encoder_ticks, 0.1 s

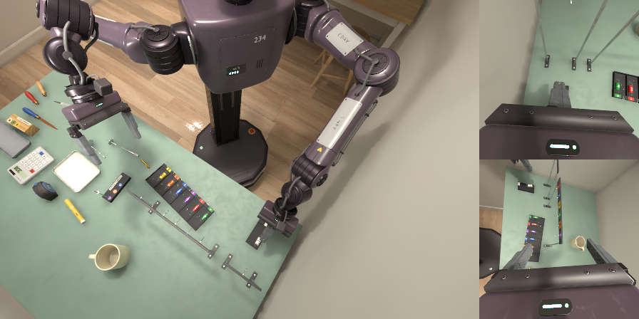R joints 91 133 -40 143 -80 32 -110, 293 -409 397, 61 3 -79, 56 -72 41, 110. L joints 101 6 -125 76 -22 4 -66, 618 -115 141, 37 -51 -78, -82 -58 0, 0. Torso joints 706. Base. Camera 624 -234 912, -35 17 -92, 36 93 4
3080,3562,1588,3676,1138,2407,795,110,3199,2121,626,2915,1799,2094,1300,0,706,0,0,2048

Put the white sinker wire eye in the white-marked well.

3080,3562,1588,3676,1138,2407,795,110,3192,2152,614,2956,1815,2068,1288,0,706,0,0,2048
